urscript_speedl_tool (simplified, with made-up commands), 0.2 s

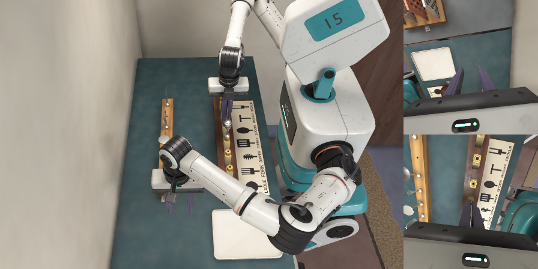R 87 957 922, 0 100 0, 100 0 3, 4. L -59 927 533, 0 100 0, -100 0 -3, 43. Base. Camera 1106, 0 75 66, 100 0 0

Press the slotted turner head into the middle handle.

right: speedl(in_tool([0.000, 0.000, 0.000, 0.00, 0.00, 0.00]), a=5)
right: rq_move(167)
left: speedl(in_tool([0.000, 0.000, 0.000, 0.00, 0.00, 0.00]), a=5)
left: rq_move(170)
set_base([0.000, 0.000, 0.00])
